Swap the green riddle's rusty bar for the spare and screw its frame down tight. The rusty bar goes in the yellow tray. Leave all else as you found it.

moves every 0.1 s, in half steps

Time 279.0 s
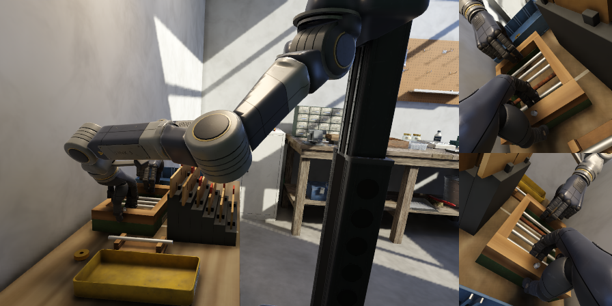C512 R440578455499598482492482402029t515524624i523568626m507569626r490541566l479539559e511528469 L436578405500600500491500400030t515476624i523431625m506431626r490459566l479461559e500518348

Rt500503500i500497500m500497500 Lt500496500i500504500m500501499
Rt501508498i499495498m499496498r500500499 Lt501493497i499502498m500504497r500500499l500500499
Rt502518494i498491496m499492495r500500497l500500497 Lt502483494i499506497m500508495r500500497l500500497
Rt503525491i498487495m499488494 Lt502477492i499511497m500512495l501500497
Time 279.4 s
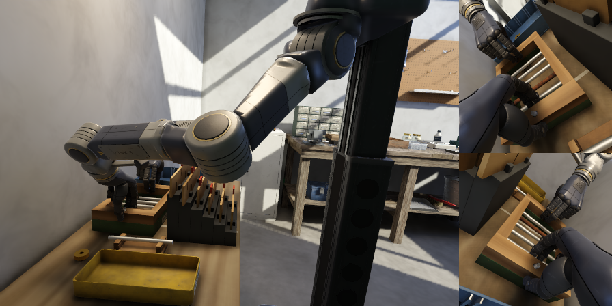C512 R440578455499598482492482402026t515526624i523566626m506567626r490541564l479539558e511528469 L436578405500600500491500400026t515473624i523432625m506433625r490459565l478461558e500518348

Rr500500497l501500497 Li499511497r500500497
R503490501t502525492i499486496m500487495r500500497l501501498 L503490501t502478493i499512497m499513496r500500497l501499498
R503480501500500500500t502524492l501501498 L503480501l501500498
R503464501m499487495r500501497l500500498 L503464501r500500497l500500498
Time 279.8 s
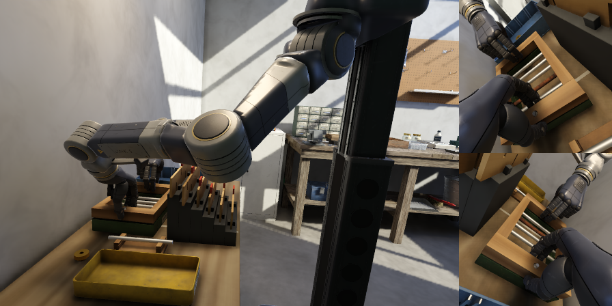C512 R440577455499598483492483402025t515526624i524566625m507566625r490541561l479540555e511528468 L436577405500600500491500400025t515473624i524433625m506433625r490459561l479460555e500518348

R503450501l500500498 L502448499l500500498
R503442501e490484487 L502444499i498511497r500499497l500500498
R504446503r500501497l500501498 L503450501
R504462503 L503462501r500499498l500499498
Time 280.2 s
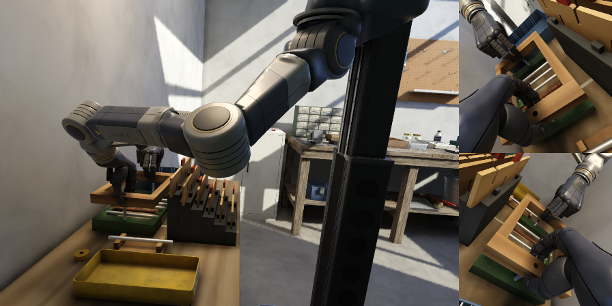C512 R440566455499598483492483402025t515527624i524566625m506566625r490542558l478540553e510525466 L436566405499600500491500400025t515473624i523433625m506433625r490459558l479460553e499514346

hold
hold
Lr499499499l500499499
L503498501
Lt501488497i499506499m500507498
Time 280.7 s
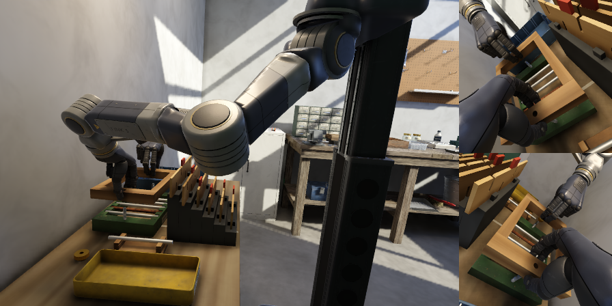C512 R440564455499598483492483402025t515527624i524566625m506566625r490542556l478541552e510525465 L436564405500600500491500400025t515473624i523433625m506433625r490458556l478458551e499514345

R504496503496500502500 Lt500499500i500501500m500501500r501501501l500501501
R504496503494500501500 L503494501t500502500i500499500m500499500
R503498501494500501500 L503486501t500503500i500497500m500497500
R503498501494500501500 L503476501t500503500i500496500m500496500
